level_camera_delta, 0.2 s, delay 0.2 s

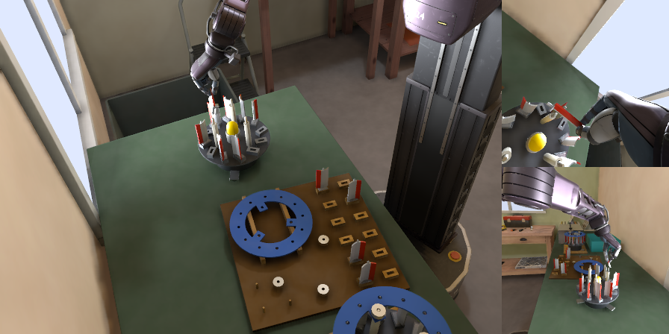R -169 766 988, 14 99 8, -98 15 -12, 0, tips 13 34 104, 14 45 105, 5 38 53, -8 35 48, -18 34 44. Base. Camera 1853, -6 73 68, 100 9 0

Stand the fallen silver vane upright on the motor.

R514489501504470517500t501509497i501491497m500499501r500500501l500500500
